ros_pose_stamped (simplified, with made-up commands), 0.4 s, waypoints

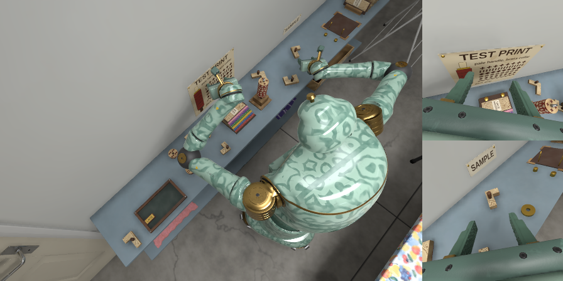R 526 -466 114, 70 -43 -58, -52 -86 1, 59. L 565 67 329, 75 -19 -63, -24 -97 0, 67. Base. Camera 29 382 1182, 36 -15 -92, -57 -82 -9
right_pose: {position: {x: 0.5262, y: -0.4660, z: 0.1144}, orientation: {x: 0.856, y: -0.236, z: 0.442, w: 0.129}}
right_gripper: {position: 0.0595}
left_pose: {position: {x: 0.5649, y: 0.0673, z: 0.3291}, orientation: {x: 0.896, y: -0.109, z: 0.427, w: 0.052}}
left_gripper: {position: 0.0675}
base: {forward: 0.0000, left: 0.0000, turn_left: 0.000}

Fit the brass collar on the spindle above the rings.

right_pose: {position: {x: 0.5161, y: -0.5654, z: 0.0806}, orientation: {x: 0.803, y: -0.367, z: 0.427, w: 0.195}}
base: {forward: -0.0001, left: -0.0001, turn_left: 0.000}
